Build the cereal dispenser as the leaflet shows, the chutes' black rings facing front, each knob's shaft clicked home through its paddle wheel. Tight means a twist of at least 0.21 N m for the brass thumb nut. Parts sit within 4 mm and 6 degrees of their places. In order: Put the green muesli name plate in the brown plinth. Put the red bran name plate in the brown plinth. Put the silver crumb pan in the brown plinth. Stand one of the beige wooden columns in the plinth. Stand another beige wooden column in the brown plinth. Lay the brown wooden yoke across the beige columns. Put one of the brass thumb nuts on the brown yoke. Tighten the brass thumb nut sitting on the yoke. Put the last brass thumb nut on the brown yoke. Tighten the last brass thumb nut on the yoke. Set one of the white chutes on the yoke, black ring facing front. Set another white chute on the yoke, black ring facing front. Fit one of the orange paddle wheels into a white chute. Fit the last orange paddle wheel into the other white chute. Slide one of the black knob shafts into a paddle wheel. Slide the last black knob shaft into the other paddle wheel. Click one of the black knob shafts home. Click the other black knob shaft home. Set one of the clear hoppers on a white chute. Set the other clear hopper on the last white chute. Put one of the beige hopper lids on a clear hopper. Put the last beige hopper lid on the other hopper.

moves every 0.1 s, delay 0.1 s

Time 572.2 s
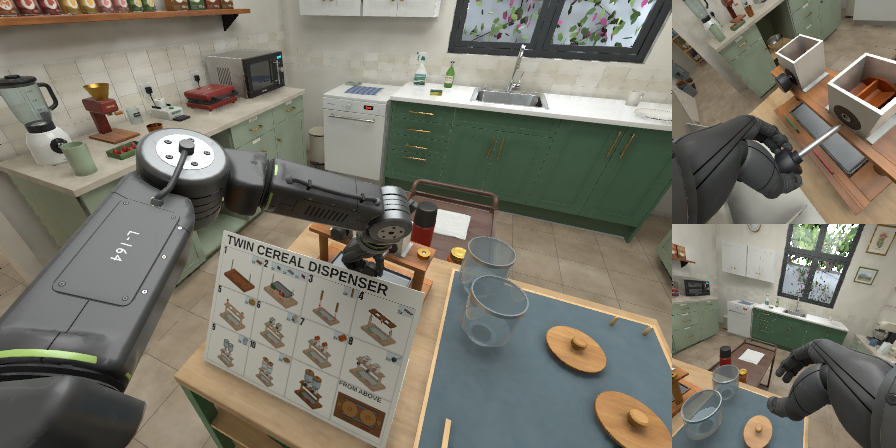C536 R629551308463584540549481585026t512520604i520558605m505559606r492534555l482532550e625560209 L518616365532595500576474440027t513482604i520441605m505443605r491464547l481465543e454543328 E525536

hold
hold
hold
hold
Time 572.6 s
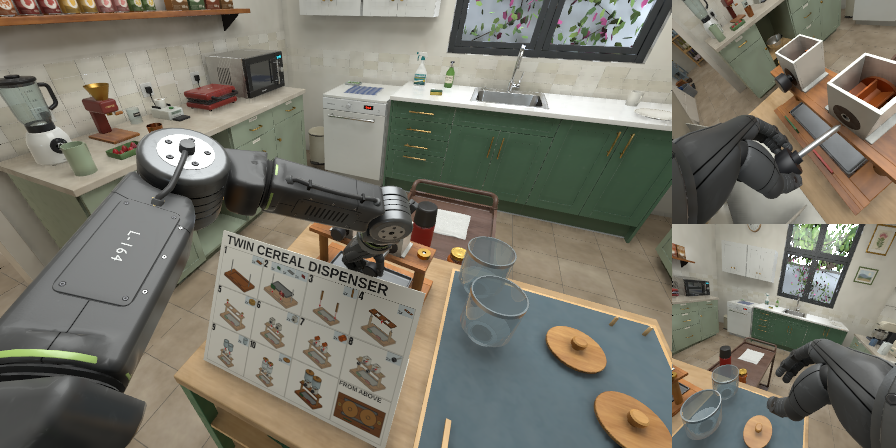C536 R629551308463584540549482585026t512520604i520558605m505559606r492534555l482532550e625560209 L518616365532595500576474440027t513482604i520441605m505443605r491464547l481465543e454543328 E525536

R497499500
hold
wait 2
L499500500
L500500501500498500500
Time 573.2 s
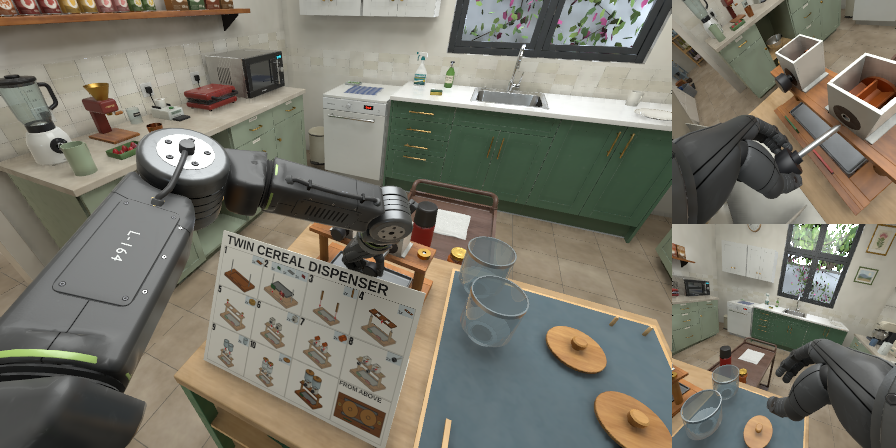C536 R629551308463584539549482585026t512520604i520558605m505559606r492534555l482532550e625561209 L518616365532595500576474440027t513482604i520441605m505443605r491464547l481465543e454543328 E525536

L502500503500497500500
L503500504500495500500
L503500505501495500500e511499499
L503500505e512498499
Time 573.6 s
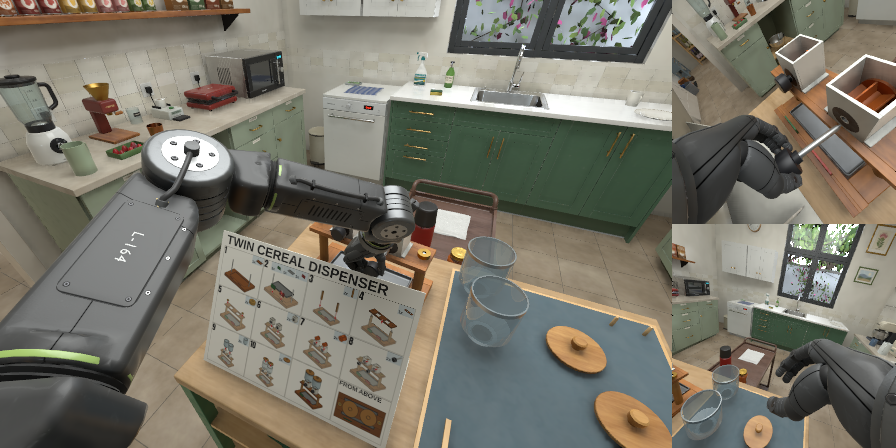C536 R629551308463584540549482585026t512520604i520558605m505559606r492534555l482532550e625561209 L519616366532595501578474443027t513482604i520441606m505443605r491464547l481465543e457543328 E525536

L503499506e511498499
L503499506e511498499
L502499506e509499499
L502499506e509499499
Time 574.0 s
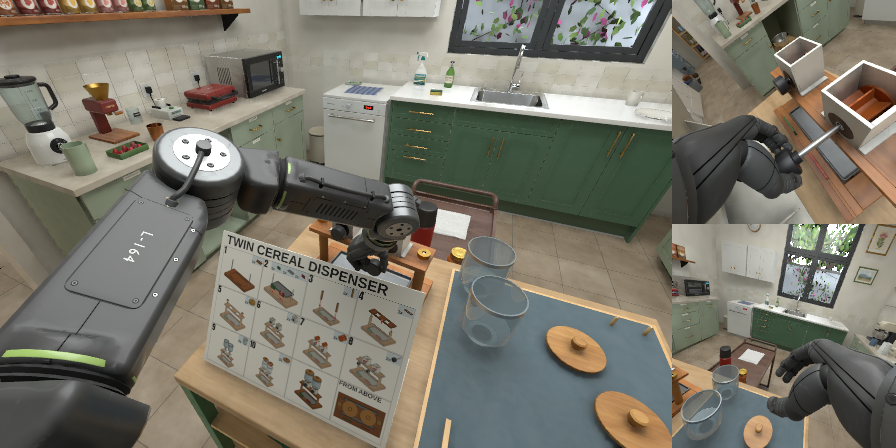C536 R629551308463584540549482585026t512520604i520558605m505559606r492534555l482532550e625561209 L521616368532595503579475445027t513482604i520441605m505443605r491464547l481465543e459542328 E525536

L502499506e509500499
L502499505e509499499
hold
L500499501
